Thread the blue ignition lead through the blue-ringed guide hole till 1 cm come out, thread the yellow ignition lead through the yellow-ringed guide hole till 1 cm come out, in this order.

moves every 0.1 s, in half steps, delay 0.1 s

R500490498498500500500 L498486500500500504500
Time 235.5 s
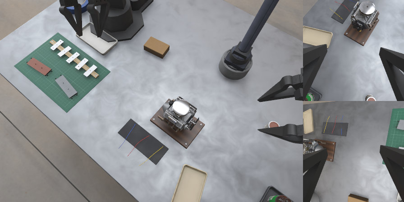C564 R462606346506579439415536539066 L556608292438578513515496599066

R500492494498504496500 L496488502502500504500
R501492488501512490500 L492490502506498502500
R503494476507528476500 L484496505512496501500
R506494460514546463500 L476504507520494499500
R509500446521564449500 L463508510526492498500
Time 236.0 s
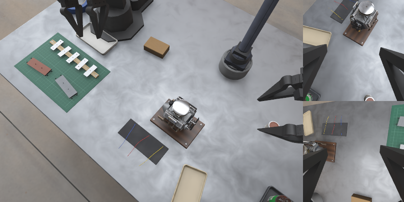C564 R462607345506580440420540545066 L555609292439578514515494599066

R514506437527580442460 L453508511534490498500
R516514431532590440460 L447510513538486496500
R522522429533596442460 L443508511540484496500
R522530427535598448460 L442508507540484498500
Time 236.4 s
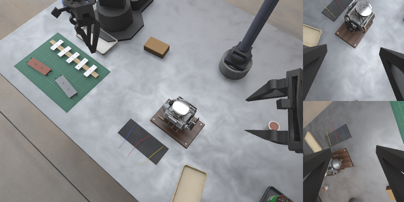C564 R463610336509586450464549579052 L550613294442578524509477597066

R524538425535602452466 L440508504540484500500
R526544425535604458500 L436508498538482500500
R530548428536606462500 L432506494538480500500
R532552430536608466500 L432504490538478502500
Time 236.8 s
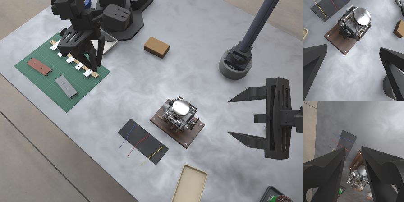C564 R467617326510593465530531590016 L542618295442574535500457590066

R534558432536608472500 L435502484536478502500
R534564434535610478500 L437502480534478504500
R534572436535612484500 L439500476534478504500
R536580440533612488500 L442500473532478504500
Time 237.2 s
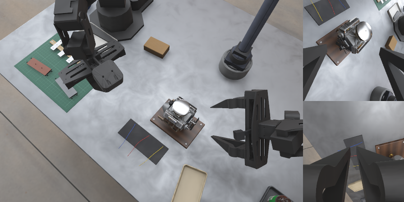C564 R472629316509598481583503555008 L534621294439567542490441580066

R535588446532614494500 L442500471532478504500
R535586452528608500500 L444500469528478506500
R535580458526598504500 L448498471526480506500
R530562464520578505500 L455494473520482505500
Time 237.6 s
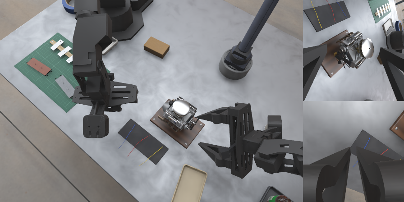C564 R477644308506600496599493490008 L526625290435560546481428567066

R522542473514556505500 L467490478516486505500
R513520481506534504500 L477484485
hold
hold
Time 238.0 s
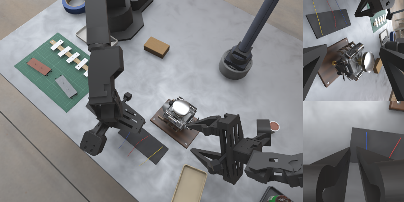C564 R481655305504600506588500452008 L521627286431556546476423559066

L488480495
R505488490
R507492486
R511498483
R517508477
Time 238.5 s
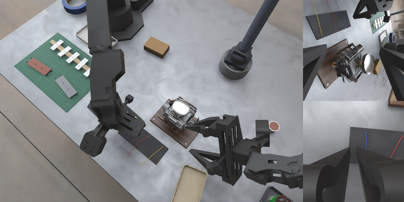C564 R481656304503600506587500450008 L521627286431556546476422558066

R526518471498500498500
R528524472
R523522475
R517516481
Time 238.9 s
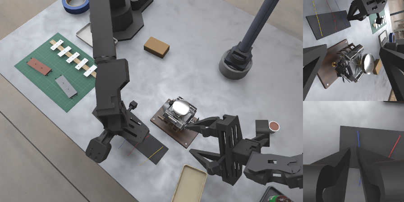C564 R484660302503600508587501450008 L521627286431556546476422558066

R509508483
R507500484
hold
hold
R505490484494502500507
